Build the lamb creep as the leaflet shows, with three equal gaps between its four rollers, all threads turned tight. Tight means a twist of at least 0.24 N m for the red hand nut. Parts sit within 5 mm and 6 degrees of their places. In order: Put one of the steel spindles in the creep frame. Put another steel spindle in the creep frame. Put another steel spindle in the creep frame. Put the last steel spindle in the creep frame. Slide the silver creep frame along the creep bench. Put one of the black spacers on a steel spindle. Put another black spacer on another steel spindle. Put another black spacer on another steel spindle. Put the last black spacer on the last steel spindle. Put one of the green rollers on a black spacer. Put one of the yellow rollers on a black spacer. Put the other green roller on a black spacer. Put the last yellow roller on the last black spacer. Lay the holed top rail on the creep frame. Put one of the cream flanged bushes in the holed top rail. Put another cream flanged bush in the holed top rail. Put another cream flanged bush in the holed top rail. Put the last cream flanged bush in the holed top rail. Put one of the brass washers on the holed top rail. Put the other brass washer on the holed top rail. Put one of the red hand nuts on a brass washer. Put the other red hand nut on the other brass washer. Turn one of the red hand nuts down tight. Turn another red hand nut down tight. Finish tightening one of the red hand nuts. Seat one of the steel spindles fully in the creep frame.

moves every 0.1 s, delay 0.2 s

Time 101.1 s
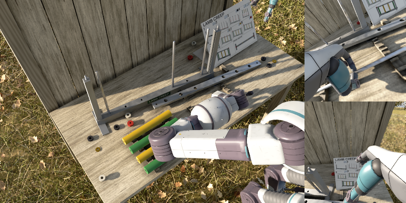C553 R632724559454588488475500597119t521486652i530630654m506630654e775703514 L586827482506600505563500422000t525455633i528431635m509444578e508761389

L498504501499499500500t500501500i500499500
hold
Lt500501500i500498500
Li500498500
Lt500504500i500495500
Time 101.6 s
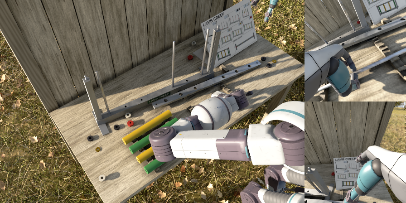C553 R633724559454588488475500597119t521486652i530630654m506630654e775703514 L586828482506600504563499423001t524458633i528430635m509444578e508761389

Lt500506500i499493500m500501506
Lt500506500m500502509
Lm500502509
Lt500499500i499499500m500500507
Lm500500506
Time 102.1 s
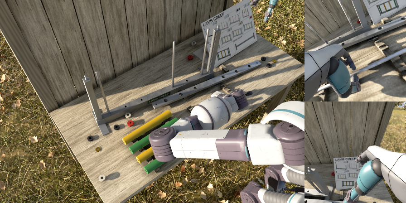C553 R632724559455588488475500597119t521486652i530630654m506630654e775703514 L586829482506600504563499423010t524464633i527422635m509446587e508761389

hold
hold
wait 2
L500496500
L500489500
L500482500
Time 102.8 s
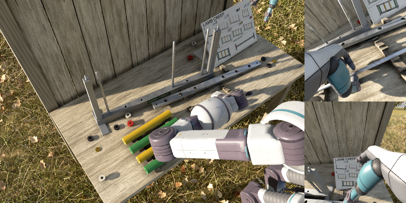C553 R632724559454588488475500597119t521486652i530630654m506630654e775703514 L586828482506600504563499423008t524462633i526422635m509446592e508761389

L500476500e495488504
L500474500e494486505
L500476500e495488504
L500482500e497492503
L500486500e497493503
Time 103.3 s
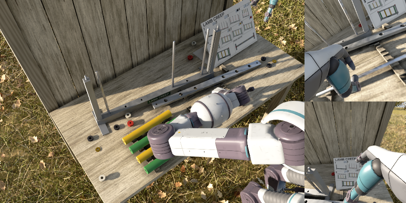C553 R632724559454588488475500597119t521486652i530630654m506630654e775703514 L586817482506600504563500423008t524462633i526422635m509446592e506756391

L500491501
L500496501
L500499500
hold
hold
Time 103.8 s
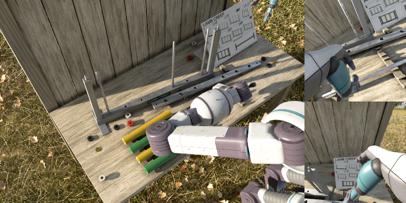C553 R632724559454588488475500597119t521486652i530630654m506630654e775703514 L586812482506600504563499423008t524462633i526422635m509446592e505754392

Lt500500501i500499502m500500501
Lt500506508i499489511m499498509
Lt500525519i500472519m498486538
Lt501538519i505457516m499451557
Lt499540511i505464507m501435549
Lt498528501i507482500m502441524
Lt497515498i505492498m502466504
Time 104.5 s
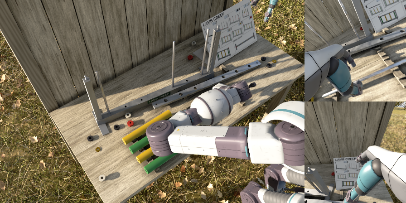C553 R632724559454588488475500597119t521486652i530630654m506630654e775703514 L586813482506600504563499423086t525498654i529378656m507405650e505754392

Lt498507498m501485499
Li501496499
hold
L500499500499502501500t500496501i500506501m500504500
L501497501497504505500t500492501i500510501m500508500
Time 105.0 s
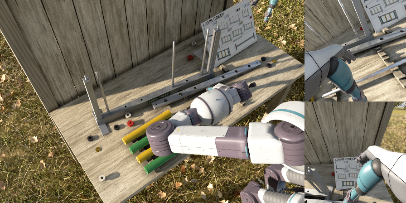C553 R632724559454588488475500597119t521486652i530630654m506630654e775703514 L586813482506600504563499423119t522514652i534370654m509370654e505754392

L502499502496505506500t500489501i500512500m500511500
L502507501t499489500i500510499m500511500
L500511501499501501500t499489500i500510500m500511500
Lt500489500i500510500m500511500
Lt500489500i500511500m500511500
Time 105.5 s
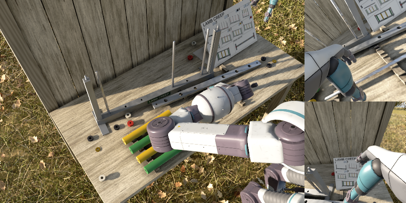C553 R633724559454588488475500597119t521486652i530630654m506630654e775703514 L586815482500600499559500419093t521499653i534387654m509385654e506754395

Lt500489500i500511500m500511500
Lt500489500i500511500m500511500
Lt500489500i500511500m500511500
Lt500490500i500511500m500511500
L500501499t500491500i500511500m500511500
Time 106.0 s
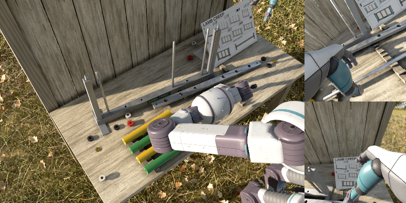C553 R632724559454588488475500597119t521486652i530630654m506630654e775703514 L586815482500600500559500419063t521484653i534402654m509400654e507754395

Lt500491500i500511500m500511500
L500500500t500491500i500504500m500510500
Lt500490500i500505500m500504500
Lt500497500m500504500
Lt500497500
